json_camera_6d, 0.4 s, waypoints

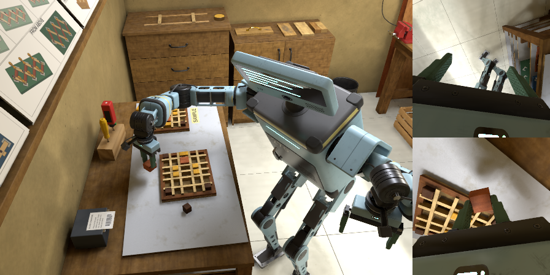R -234 101 1397, 2 77 64, -77 -39 50, 38. L 434 268 932, 3 77 63, -90 -26 36, 110. Base. Camera 1057, -3 -78 -63
{"right": {"position": [-0.234, 0.101, 1.397], "rotation": [-0.635, 0.502, -0.587, -0.772, -0.392, 0.500], "gripper": 0.038}, "left": {"position": [0.434, 0.268, 0.932], "rotation": [-0.444, 0.576, -0.686, -0.896, -0.264, 0.358], "gripper": 0.110}, "base": [0.000, 0.000, 0.000]}

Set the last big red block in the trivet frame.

{"right": {"position": [-0.129, 0.119, 1.369], "rotation": [-0.926, 0.266, -0.268, -0.376, -0.581, 0.722], "gripper": 0.028}, "left": {"position": [0.434, 0.268, 0.932], "rotation": [-0.444, 0.576, -0.687, -0.896, -0.264, 0.358], "gripper": 0.110}, "base": [0.000, 0.000, 0.000]}
